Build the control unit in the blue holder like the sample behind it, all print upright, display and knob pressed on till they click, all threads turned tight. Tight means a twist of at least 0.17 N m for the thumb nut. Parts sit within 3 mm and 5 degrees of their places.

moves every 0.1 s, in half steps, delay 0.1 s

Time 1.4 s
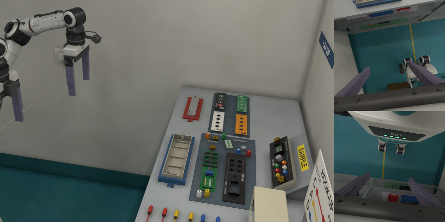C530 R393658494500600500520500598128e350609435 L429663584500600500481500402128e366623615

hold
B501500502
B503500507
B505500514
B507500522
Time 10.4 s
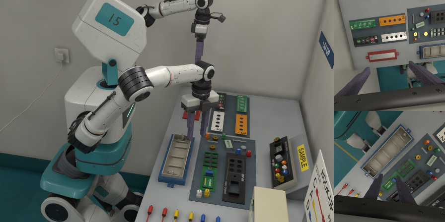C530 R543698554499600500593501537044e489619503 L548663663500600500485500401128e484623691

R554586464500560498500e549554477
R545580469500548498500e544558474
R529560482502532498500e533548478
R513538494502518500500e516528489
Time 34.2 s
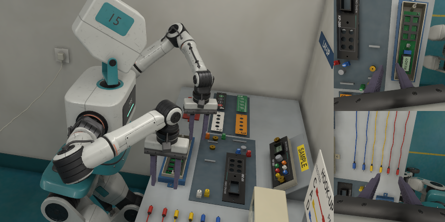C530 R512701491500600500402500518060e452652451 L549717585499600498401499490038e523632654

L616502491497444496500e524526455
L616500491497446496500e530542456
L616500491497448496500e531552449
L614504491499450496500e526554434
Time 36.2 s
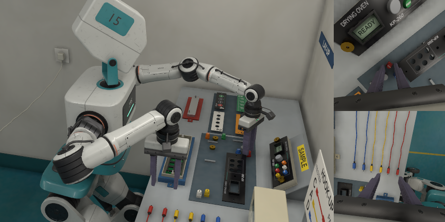C530 R512701491500600500402500518060e452652451 L600729581505600496435500424028e536659628

hold
L500496500
L500478500
L496458499500498500500
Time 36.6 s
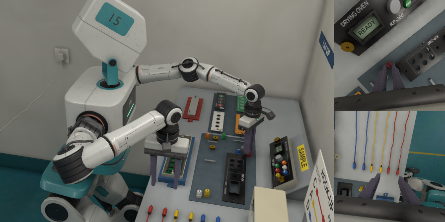C530 R512701491500600500402500518060e452652451 L600728581504600496435500424015e536659628

L478442492500488500500
L457436486500476500500e483442515
L431456476500466500500
L409484468500460502500
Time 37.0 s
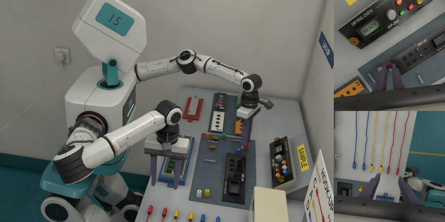C530 R512702491500600500402500518060e452652451 L593716579506600497446500416015e534651630

L398498466500456502500
L398500466500452502500e471446509
L398500466498450502500e467446496
L398502466498448502500
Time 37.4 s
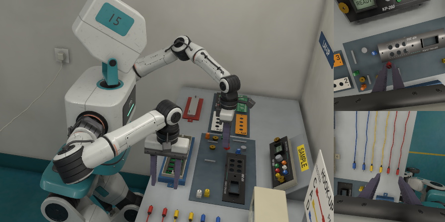C530 R512701491500600500402500518060e452652451 L571715571506600499477500403015e528638635

L400502468500446502500e473466487
L400500466500448502500e477474484
L400500466500450500500
L400500466498450500500
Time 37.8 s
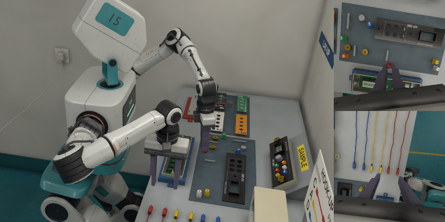C530 R512702491500600500402500518060e452652451 L549716564506600501516500401015e522630632

L398500464498454502500
L400502466500458502500
L411510468500464502500e475486466
L426518473498472500500e482494471
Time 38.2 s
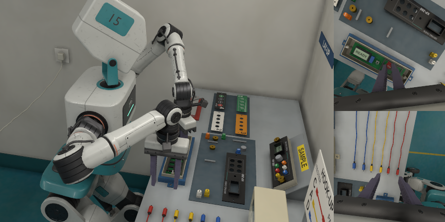C530 R512701491500600500402500518060e452652451 L527716556506600503548500412015e513623625

L457528486498484502500
L485530495e510514490
L500520498e514514497
Le506506501
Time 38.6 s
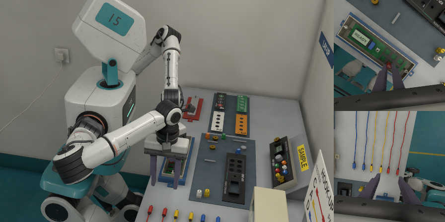C530 R512702491500600500402500518060e452652451 L519722553504600503557500418015e511623620

hold
hold
L502504502
L502508502500498498500
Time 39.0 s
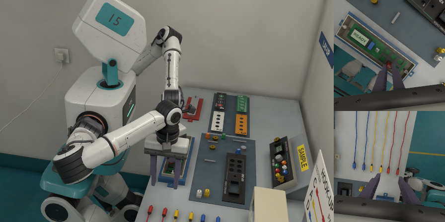C530 R512701491500600500402500518060e452652451 L519722553504600503557500418015e512624620

L502510502
L500510502
L500510500
L500508500
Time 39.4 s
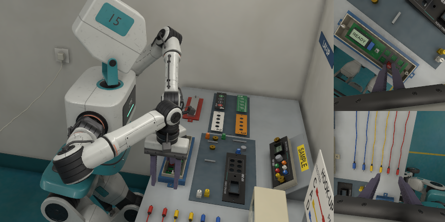C530 R512701491500600500402500518060e452652451 L519724554505600503557499418015e512624619

L500506500
L500502500
hold
hold
L500500500500500500510
L500500500500500500505
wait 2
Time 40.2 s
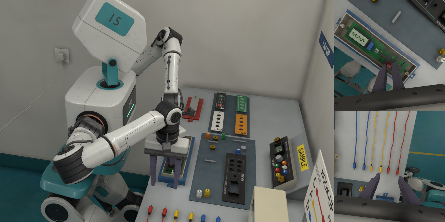C530 R512701491500600500402500518060e452652451 L519725554505600503557499418015e513625619

hold
hold
R505502505500496500470 L500490500
R515508514500486500500 L500472500
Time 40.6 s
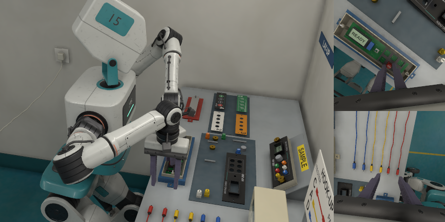C530 R512701491500600500402500518060e452652451 L519725554505600503557499418020e513625619

R531516527500466500500 L501448508
R550526540500440500500 L504426520500500502500
R562532550500420500500 L509430547500500502540e491474561
R565534553500406498500 L515454581e493476585
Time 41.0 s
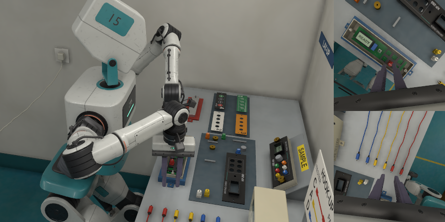C530 R519705497499600500400499491030e459648454 L519714556505600503558500418020e511622624

R565534555502400498500 L517476603500500502500e499486604
R565534555502400500500 L518488611498500502500e498496610
R562538552500404498500 L518492611e494502611
R555548547502410498500 L518492611500500502500e487510608
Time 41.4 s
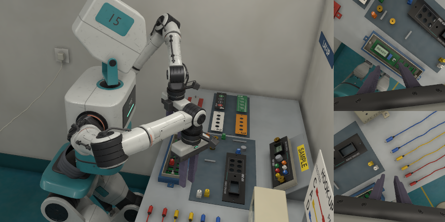C530 R533713509499600500432499427030e476646461 L523707576504600502557499418060e510618646

R541548535502430498500 L518490611e483518607
R523540516502456498500 L520490610500500502500e481528607
R507526505500478498500 L518490611501500504500e488548610
R502512500 L521492612e483558605
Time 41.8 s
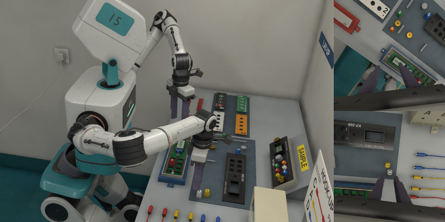C530 R542722516500600500479500402030e487649466 L527705600503600500557499418060e507622671

L523492612e473560596
L521490612502500502500e472570591
L520490606
L518492596502498502500
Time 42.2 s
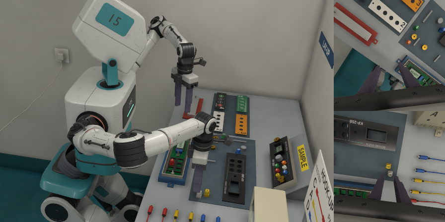C530 R542724516500600499482500402030e487650466 L532703625501600500557499418060e502637694

L514494575
L511496549502500500500
L507496527
L502498512
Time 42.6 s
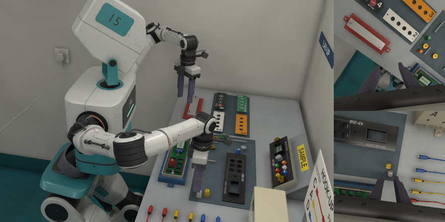C530 R542724516500600499482500402030e487650466 L534702641500600499557499418060e496647705

hold
hold
hold
R500510500
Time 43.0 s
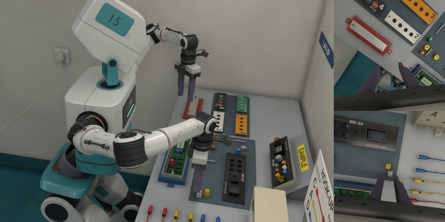C530 R542724516500600499482499402030e487650466 L535702643500600500557500418060e495648705

R502520498
R504524497502502500500
R504522497502502500482
R500512498500500500500
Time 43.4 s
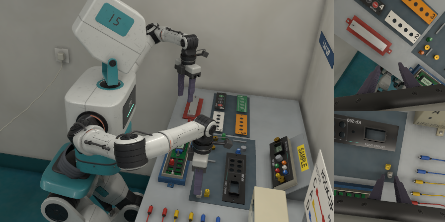C530 R543727516500600500481500402030e487651465 L535702643500600500557500418060e495648705

R500504500
hold
hold
hold
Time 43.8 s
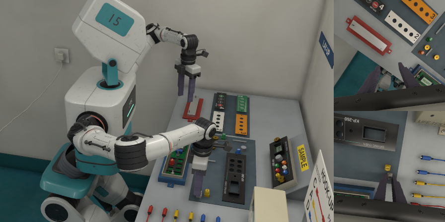C530 R543729516500600500481500402015e488652465 L535702643500600500557500418060e495648705

R500496500
R500478500
R499456504
R490440522
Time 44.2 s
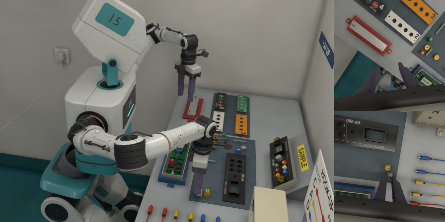C530 R543726516500600500481500402015e487651465 L535702643500600500557500418060e495648705

R480438544
R467458573e512462532
R457486595e524464542
R452498604e531470549
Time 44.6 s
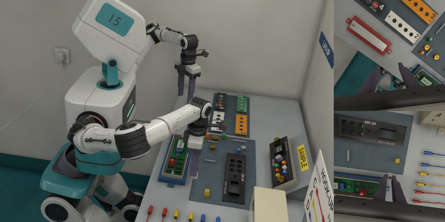C530 R537715528500600500481500402015e488645470 L535701643500600500557500418060e495648705

R454502602e532474553
R458510593502498502500e530480553
R464520578
R480528544
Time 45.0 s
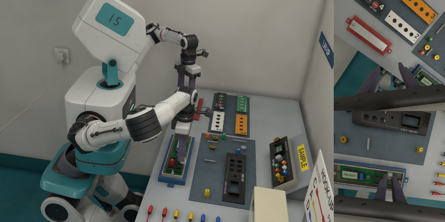C530 R527717550500600499482499402015e495639481 L535702643500600500557500418060e495648705

R494532513
R500522500
hold
L500500500
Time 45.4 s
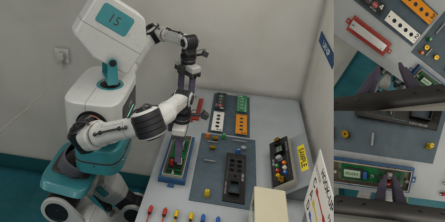C530 R526722553500600500482500402015e498639485 L535702643500600500557500418060e495648705

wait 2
R498504500500502500500
R496508501500504500500
R498510500500504498500
R500510500
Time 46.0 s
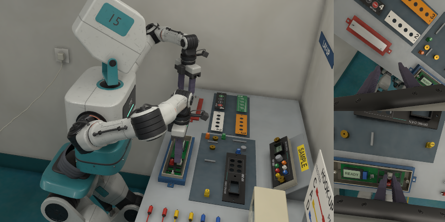C530 R525723553500600500480500402015e498640485 L535702643500600500557500418060e495648705

R500510500
R500510500
R500506500
hold
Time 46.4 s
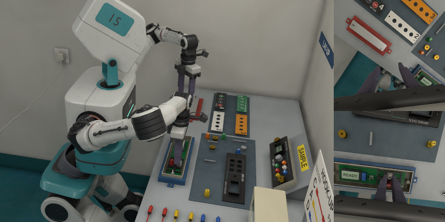C530 R525725553501600500480500402015e499640485 L535702643500600500557500418060e495648705

hold
R500502500500500502505
hold
hold
hold
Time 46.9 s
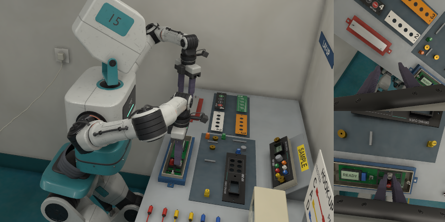C530 R525725553500600500480500402015e499640485 L535702643500600500557500418060e495648705

hold
R500500500
R500488500
R500470500
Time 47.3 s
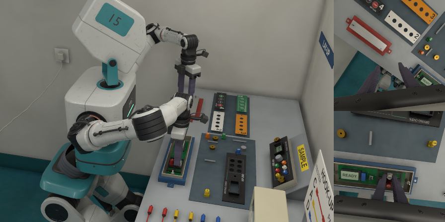C530 R525725553500600500480500402020e499641485 L535702643500600500557500418060e495648705

R511464482500492498500
R534470451500476498500
R551480425500460500510
R559492412498448502500
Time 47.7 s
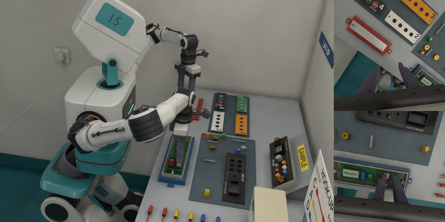C530 R529719548501600500488500401020e496640481 L535702643500600500557500418060e495648705

R560500408498442500500
R562500407500440498500e485530464
R557506412500446500500e489526472
R551520423498454500500e494526481
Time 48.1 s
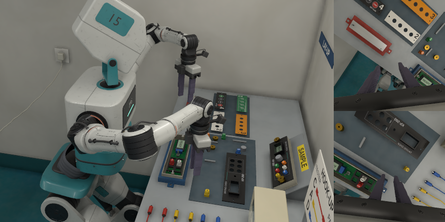C530 R542717529500600501529501404030e493648471 L535701643500600500557500418060e495648705

R539528444498464498500
R519530472498478498500
R506522491500490498500
R502510500
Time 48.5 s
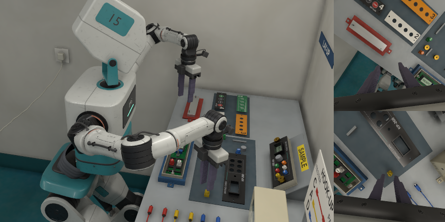C530 R550723516500600500554500416030e492653468 L535702643500600500557500418060e495648705

hold
hold
hold
R498510500498502500500
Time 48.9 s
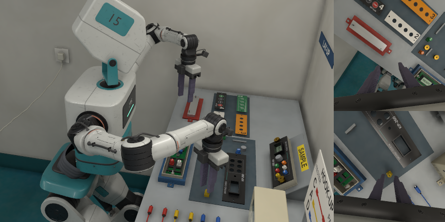C530 R550724516500600500555500416030e492654468 L535702643500600500557500418060e495648705

R498520500498504500500
R500524502500504500500
R500520502502502500482
R500512500
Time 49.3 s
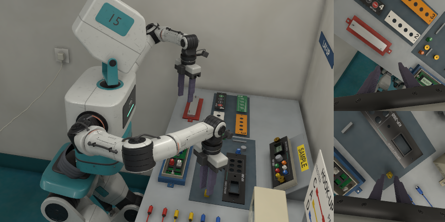C530 R550728516500600499553500415030e493655468 L535702643500600500557500418060e495648705

R500504500500500500500
hold
hold
hold
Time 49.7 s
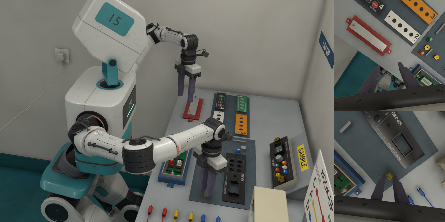C530 R550729516500600500553500415015e493656468 L535702643500600500557500418060e495648705

R500496500
R500478500
R496458503
R479440518
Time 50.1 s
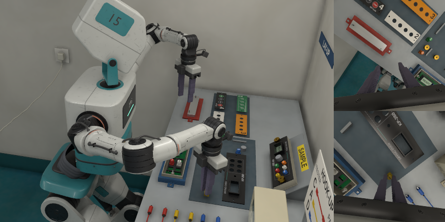C530 R550727516500600500553500415015e493655468 L535702643500600500557500418060e495648705

R458436538500498500500
R436458561500496500500e489466508
R418486576
R409498582500496502500
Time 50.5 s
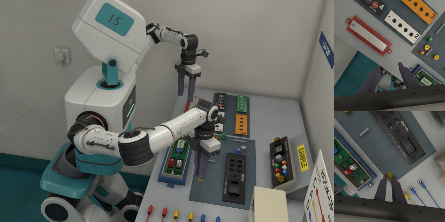C530 R541715524501600500554500416015e490649469 L535702643500600500557500418060e495648705

R409502582500496502500
R418512574
R432522563500498502500e515480528
R460528538
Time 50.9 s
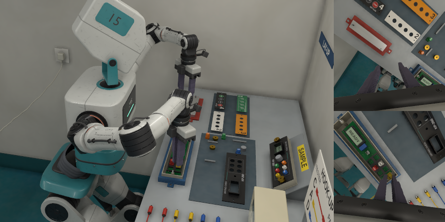C530 R522716542501600499556499417015e492644473 L535702643500600500557500418060e496647705

R486530513
R498522500
hold
hold
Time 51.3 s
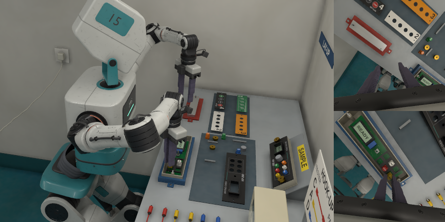C530 R517722546500600499557499418015e494644476 L535702643500600500557500418060e496648705

hold
R502506502502502500500
R502510502
R500510500500502500500
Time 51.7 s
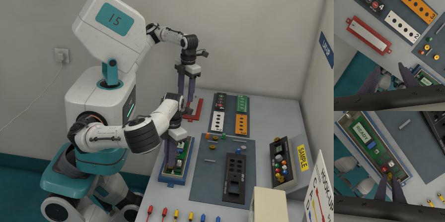C530 R517723546500600500556500417015e494644476 L535702643500600500557500418060e495648705

R500510500
R500510500
R500508500
R500504500
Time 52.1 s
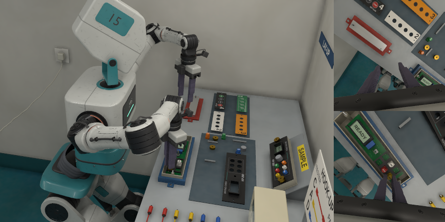C530 R517725546500600500555500417015e495645476 L535702643500600500557500418060e495648705

R500502500
hold
hold
R500502500500500500505
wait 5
